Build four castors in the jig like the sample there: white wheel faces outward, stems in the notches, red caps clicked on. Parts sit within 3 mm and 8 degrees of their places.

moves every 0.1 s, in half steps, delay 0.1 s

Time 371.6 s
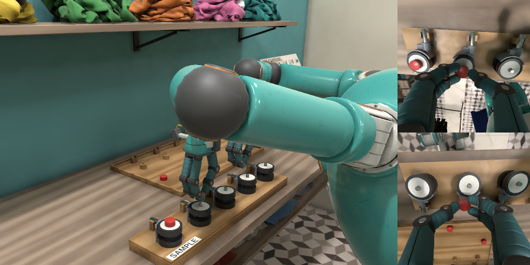C517 R530587482496600497437495422013t500484645i512514646m488514646e556541553 L502587437497600497561504579012t500516645i512486646m488487646e505521365

R511500486498502499500
hold
hold
hold
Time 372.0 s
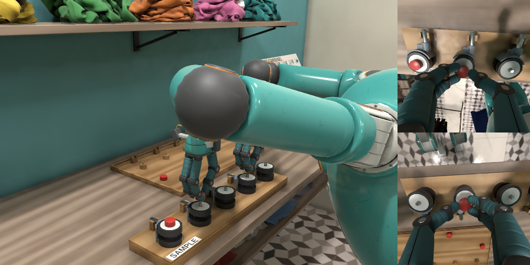C517 R533587477497600496436495423013t500484645i512514646m488514646e555541550 L502587437497600497561505579012t500516645i512486646m488487646e505521365

hold
R498508499499498502500 L501508498
R497514498496498505500 L501516498
R498514499 L501516498
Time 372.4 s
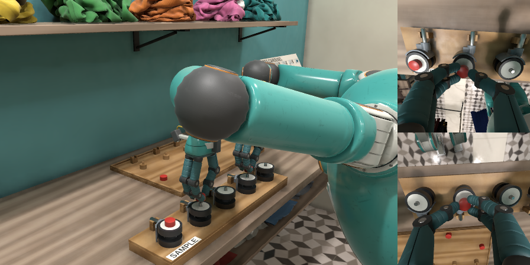C517 R533587477496600496437494423013t500484645i512514646m488514646e555542550 L502587437497600497561504579012t500516645i512486646m488487646e505522365

R500512500 L500510500
R500510500 L500510500
R500510500 L500510500
R500508500 L500506500
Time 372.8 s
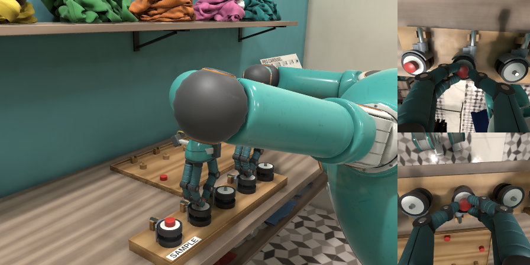C517 R533590477495600495437492423013t500484645i512514646m488514646e555544551 L502590437497600497561504579012t500516645i512486646m488487646e504522365

L500502500
hold
hold
Rt500505498i500496499m500496499 Lt500495498i500504499m500503499
Rt500501500i500499500m500499500 Lt500501500i500501500m500500501
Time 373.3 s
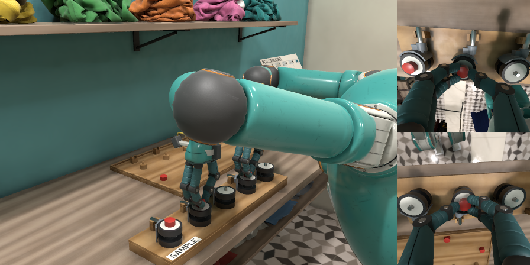C517 R533591477495600495437492423013t500484645i512514646m488514646e555544551 L502591437497600497561505579012t500516645i512486646m488487646e504523365

Rt500498500i500502500m500501500 Lt500502500i500498500m500498500
Rt500497500i500503500m500503500 Lt500502500i500497500m500497500
Rt500496500i500504500m500504500 Lt500503500i500496500m500496500
Rt500495500i500506500m500506500 Lt500505500i500494500m500493500
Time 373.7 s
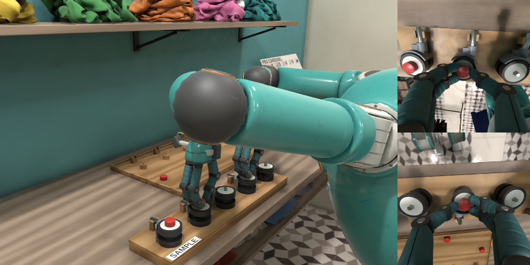C517 R533591477495600495437492423018t500482645i512517647m488516647e555544551 L502591437497600497561505579017t500518645i512484647m488485647e504523365

Lm500494500
hold
hold
hold
R500490500501500498500 L500492500
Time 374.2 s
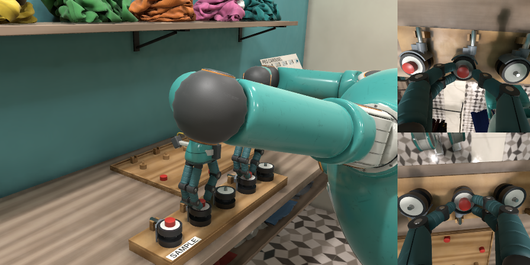C517 R533591477495600495437492423027t500477645i512522647m488522647e555544551 L502591437497600497561505579027t500523645i512478647m488478647e504523365

R500474500504500495500 L499476502
R507474508 L505474509e501482508
R517488523 L517488523e489488524
R519506527 L520504526e485496526
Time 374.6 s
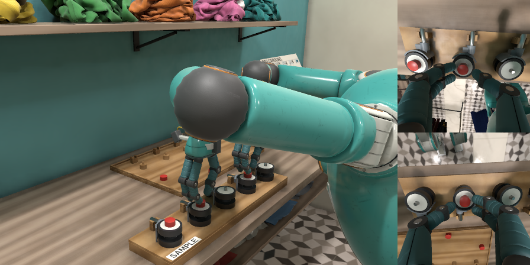C517 R533587478497600496437495422028t500477645i512522647m488522647e555542550 L502587438497600497561504579028t500523645i512478647m488478647e504521365

R511518516 L512518514
R503522502501500498500 L502522504
R501524498 L501526498
R500528500 L500530497i500498501m500498501
